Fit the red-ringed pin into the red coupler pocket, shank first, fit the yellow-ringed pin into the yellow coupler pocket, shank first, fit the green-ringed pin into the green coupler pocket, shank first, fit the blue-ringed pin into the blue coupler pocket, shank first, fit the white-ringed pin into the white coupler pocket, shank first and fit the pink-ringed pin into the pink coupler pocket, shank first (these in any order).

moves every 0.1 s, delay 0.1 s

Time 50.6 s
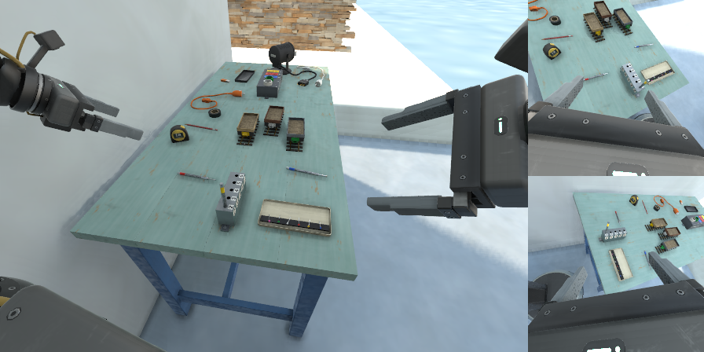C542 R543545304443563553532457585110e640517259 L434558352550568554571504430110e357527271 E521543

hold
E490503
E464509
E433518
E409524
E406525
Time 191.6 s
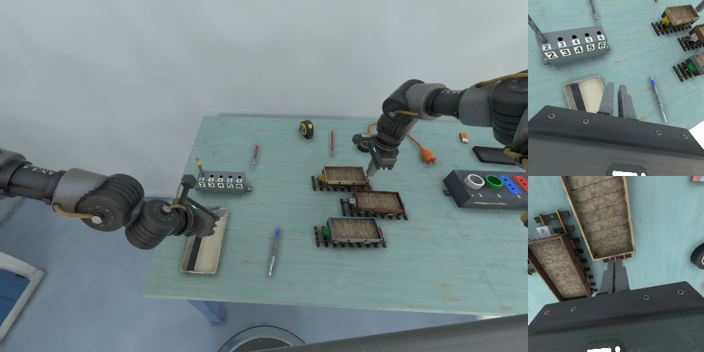C550 R597649376501600500502500600001e612548324 L475634330542571557583496444009e387555303 E494550

hold
hold
hold
R500503500
R500507500
R500509500
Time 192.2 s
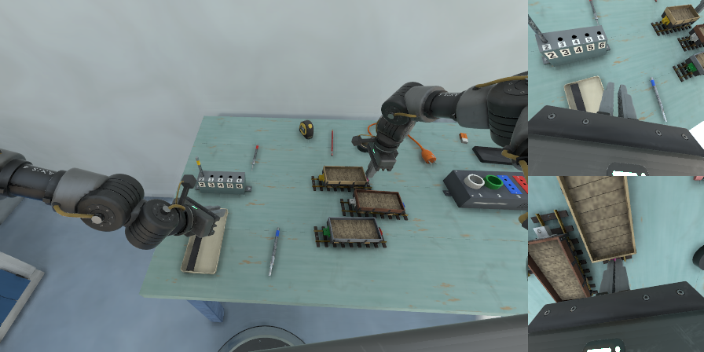C550 R597650376501600500502500600001e611549324 L475634330542571557583496444009e386555303 E494550

R500507500
R500504500
R500502500
hold
hold
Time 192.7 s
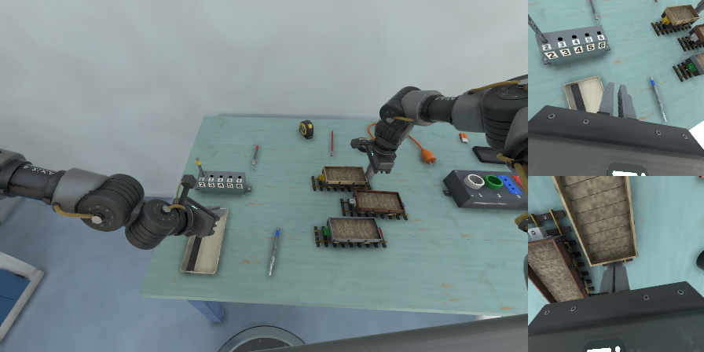C550 R597653376501600500502500600001e611551325 L475634330542571557583496444009e387555303 E494550

R500501500500501500510
R500501500500501500508
hold
hold
R500493500
R500481500
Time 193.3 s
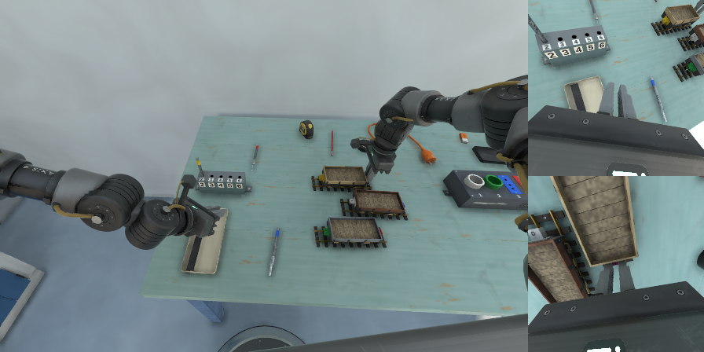C550 R597653376501600500503500600011e611551325 L475634330542571557583496444009e387555303 E494550

R500465498504500499540 L500500500500500500540
R498452493511500497540 L500499499500500500540
R497446484518500496540 L500499499500500500540
R495446475521499496540 L500499499500500500540
R495455471519499497540 L500500499500500500540
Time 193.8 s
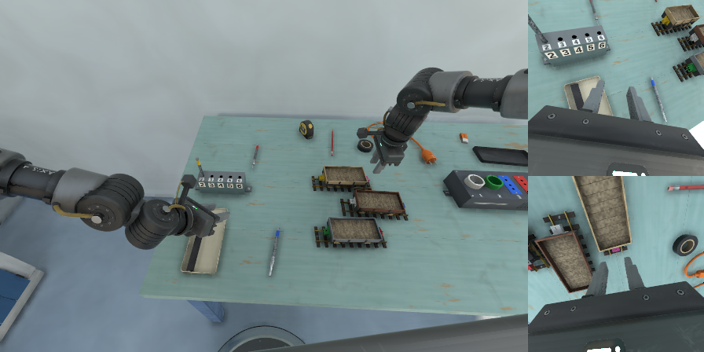C550 R597635372504599516503484599037e621539318 L475634330542571557583496444048e387555302 E494550

R495467474515500497540 L500500500500500500540
R495481483509500498540 L500500501500500500540
R497492493504500499537
hold
R500500500
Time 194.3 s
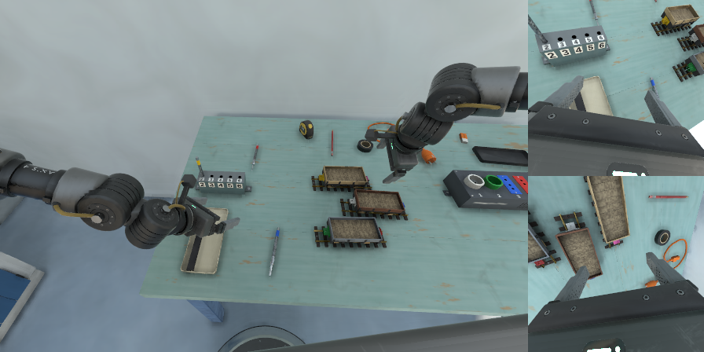C550 R595623364508594534501466594109e634532307 L475634330542571557583496444109e387555303 E494550

L500500499
L500500499
hold
hold
hold
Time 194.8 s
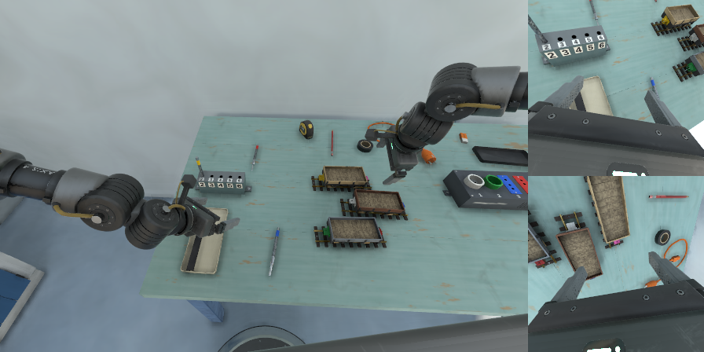C550 R595623364507594534501466594110e634532307 L475634330542571557583496444109e387555303 E494550

hold
hold
hold
hold
hold
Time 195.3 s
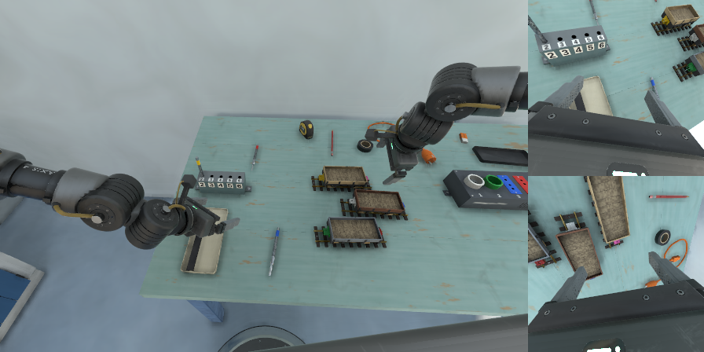C550 R595623364507594534501466594110e634532307 L475634330542571557583496444109e387555303 E494550

done
